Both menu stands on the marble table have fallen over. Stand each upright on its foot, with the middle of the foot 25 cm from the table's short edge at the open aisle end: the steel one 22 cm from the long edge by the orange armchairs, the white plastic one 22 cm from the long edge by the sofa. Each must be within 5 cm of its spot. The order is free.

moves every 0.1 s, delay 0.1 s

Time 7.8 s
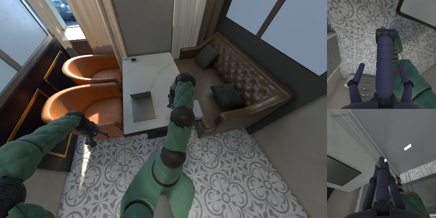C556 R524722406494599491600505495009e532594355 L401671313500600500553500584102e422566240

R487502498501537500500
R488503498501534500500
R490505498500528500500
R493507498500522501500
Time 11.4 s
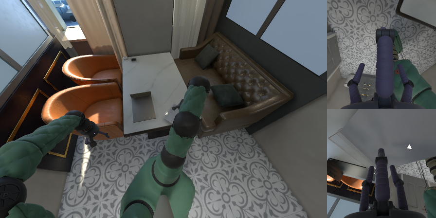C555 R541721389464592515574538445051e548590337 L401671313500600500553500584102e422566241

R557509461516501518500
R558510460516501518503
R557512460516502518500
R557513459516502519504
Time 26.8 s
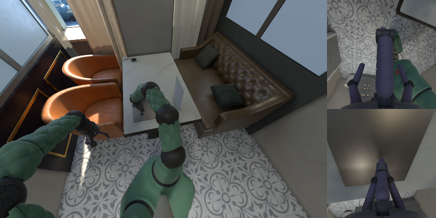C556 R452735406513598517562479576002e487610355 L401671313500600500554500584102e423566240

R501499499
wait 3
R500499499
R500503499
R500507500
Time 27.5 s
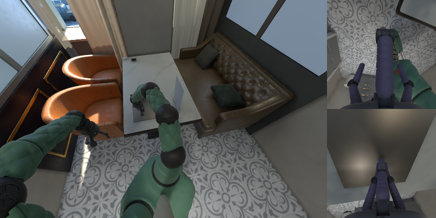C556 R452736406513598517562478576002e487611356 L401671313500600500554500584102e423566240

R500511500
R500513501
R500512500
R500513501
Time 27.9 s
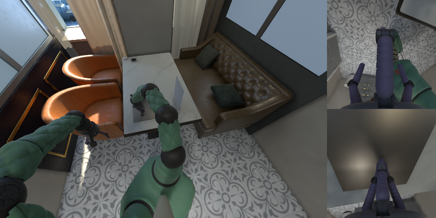C555 R452738407513598517562479576002e486613357 L401671313500600500554500584102e422566241

R500510501
R500508500
R501506496
R503505491
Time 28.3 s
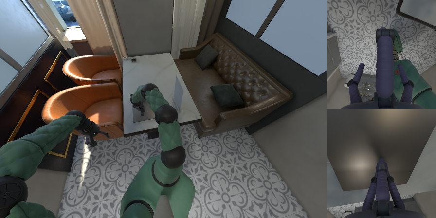C555 R452738408513598516562479576002e486613358 L401671314500600500553500584102e422566242

R505504479
R508504465
R512505450
R514505443
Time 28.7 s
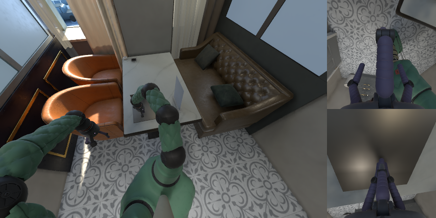C556 R453738401513598518562478575002e488609353 L401672313500600500554500584102e423566240

R514505440
R514505439
R514506439
R515505439
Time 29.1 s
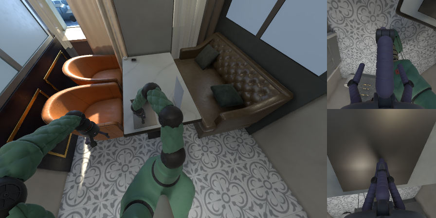C555 R457738384512597519562478575002e490604347 L401671313500600500554500584102e422566241

R514505442
R513505448
R510505459
R508505470
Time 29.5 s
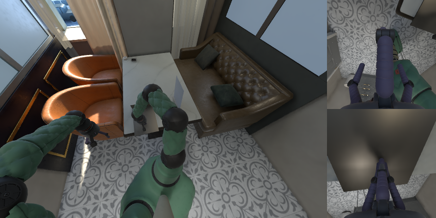C555 R460738368513597518562478575002e491601341 L401671313500600500554500584102e422566241

R505505481
R504505488
hold
hold
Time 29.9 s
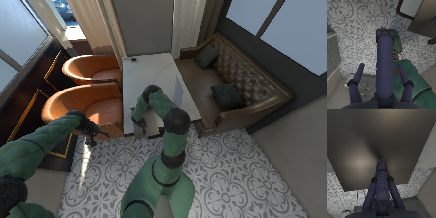C555 R461738364513598518562478575002e492601340 L401671313500600500554500584102e422566241

hold
R503503492
R503499492498499499510
R503493491499499498504
R503485490502499498514
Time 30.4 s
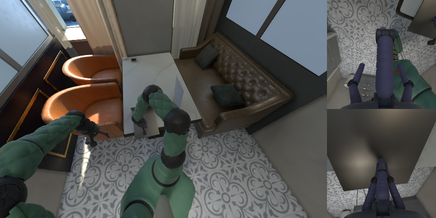C555 R462738362513598517561478576002e492600340 L401671313500600500553500584102e423566241

R503479486508498496500
R506477476513497493535
R509480464519495488500
R510483455524494485540
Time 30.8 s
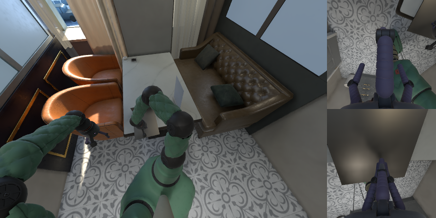C555 R463732355520594529557465574010e491596331 L401671313500600500554500584102e422566241

R510487450528493483540
R510489449530493483528
R511491450531493483500e446531458
R511493452531492483500e440541455
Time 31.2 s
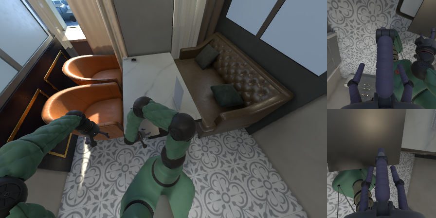C555 R467728339533574558542433562054e479603318 L401671313500600500554500584102e422566241

R510497456531492483500
R508502461530492483500
R506507471528493484500
R505514481526494485503e474570466
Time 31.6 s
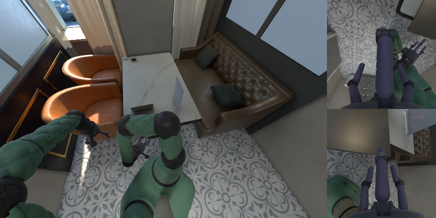C555 R469728326538543582522410538054e461619302 L401671313500600500553500584102e423566241

R503518490524494487503e485574476
R503522495522494487503e492576485
R502523498520495488503e498575491
R501520500516496491503e499563497
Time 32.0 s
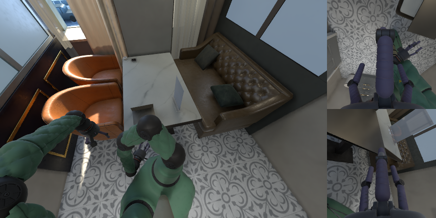C555 R470736324537514592506401513057e457645296 L401672313500600500553500584102e423566241

R501515500512497493500e501546500
Re500525501
hold
hold
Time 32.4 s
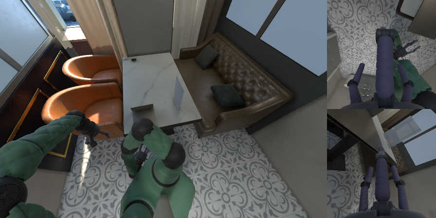C555 R470739324536502593499400503057e457656295 L401671313500600500553500584102e423566241

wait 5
R501500500
hold
hold
hold
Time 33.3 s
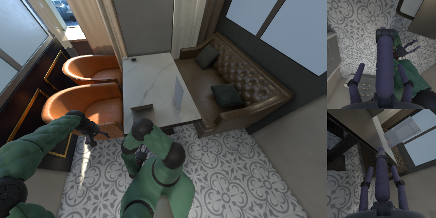C555 R470740325535502593499400503057e457656296 L401671313500600500554500584102e423566241

R499499504
R498499510
R496499520
R495499527500499500497
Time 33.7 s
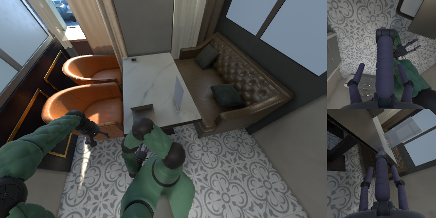C555 R469740327535502593499400503057e458656297 L401671313500600500553500584102e423566241

R494500531
R494500531500499500488
R495501527
R495502522500500500484
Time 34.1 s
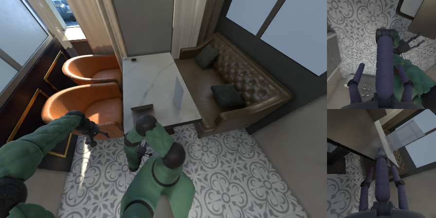C555 R467740337535502594499400503057e460656305 L401671313500600500553500584102e423566241

R496502516
R497501511
R499500506
hold
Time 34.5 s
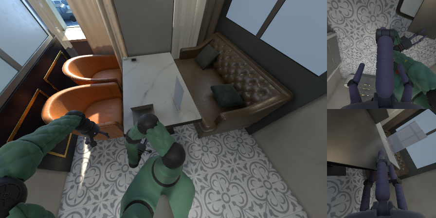C555 R466741342535502594499400503041e461657310 L401671313500600500554500584102e423566241

hold
R500498499500500500460
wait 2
R501499499
hold
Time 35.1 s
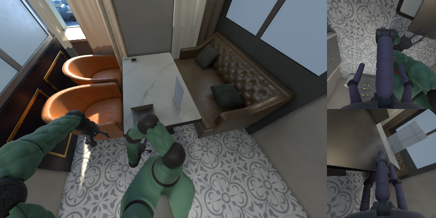C555 R466741343535503594499400503034e461657310 L401671313500600500554500584102e423566241

hold
hold
hold
hold
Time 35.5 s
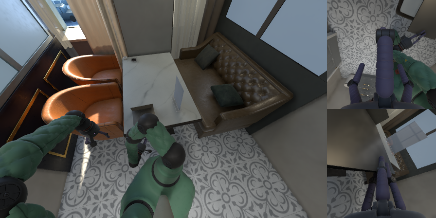C555 R466741343535502594499400502013e461658310 L401671313500600500553500584102e423566241

hold
R501493500497500500500
R500485501495500499500
R499471504490500498500e492455510 Le499501501
R499459507486500497500e491436513
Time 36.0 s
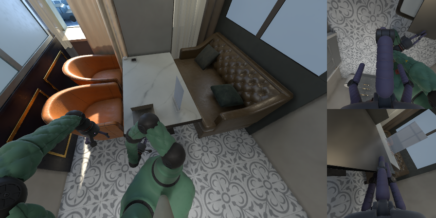C555 R466740343535503594499400504013e461655311 L401671313500600500554500584102e423566241

R498450511483500496500e493422518 Le499501501
R498446513481500495500e500415518 Le499502501
R499443516480499494500e510412517 Le499502501
R498441520479499494500
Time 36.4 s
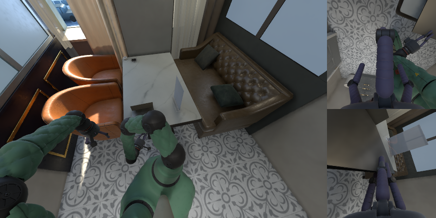C555 R465724346535521591494403525012e460625317 L401671313500600500553500585102e423566241

R498439524478499494500
R496438530476499493500
R494437536474499493500
R492438543473499492500
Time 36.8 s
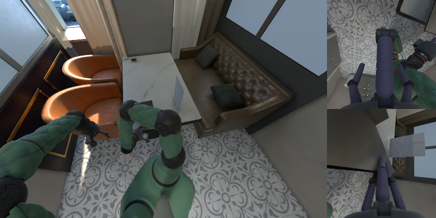C555 R464707353535540585488412546012e469601321 L401671313500600500554500584102e423566241

R491440548472499492500
R490444552472499492500
R488448555473498492500
R487453558473498492500
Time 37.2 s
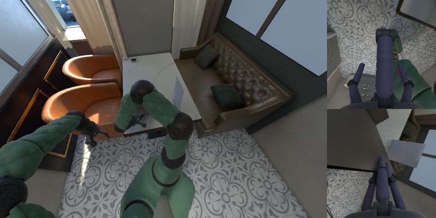C555 R460685371540564566479436574013e489575326 L401671313500600500554500584102e423566241

R485456560473498492500
R485459561474497492500
R484461560475496492500
R484465557475493492500
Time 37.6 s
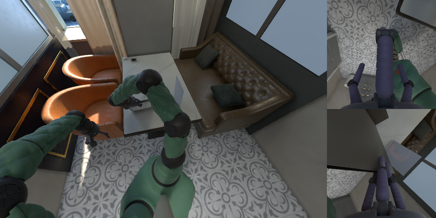C555 R456672391546578543473466590012e490573333 L401671313500600500554500584102e423566240

R483469555475491491500
R484479549475488490500
R483490542475487489500
R484500531478488490500
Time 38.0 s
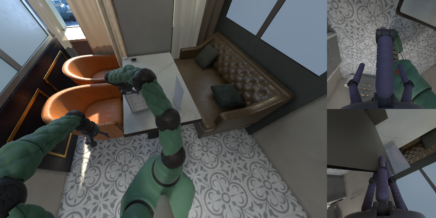C556 R450664409552583521463500593012e480584344 L401671313500600500553500584102e423566240

R487507521483490492500
R492508511490493494500
R496505504495496497500
R499501500
